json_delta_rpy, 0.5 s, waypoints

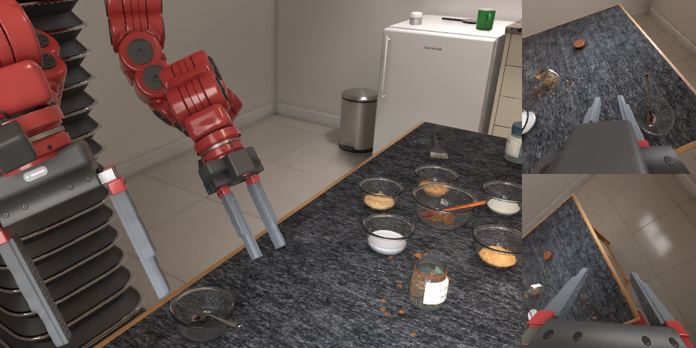R 683 -357 1006, 43 6 -90, -53 -79 -30, 80. L 630 -64 897, 64 -14 -75, -28 -96 -6, 30. Camera 1006 -560 1296, -55 72 -42, 79 61 -1

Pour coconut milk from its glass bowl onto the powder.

{"right": {"position": {"x": 0.1, "y": 0.4, "z": 0.2}, "rotation": {"roll": -0.1, "pitch": 0.0, "yaw": 0.0}}, "left": {"position": {"x": 22.5, "y": 142.0, "z": -18.7}, "rotation": {"roll": 11.2, "pitch": 0.4, "yaw": 0.8}}}
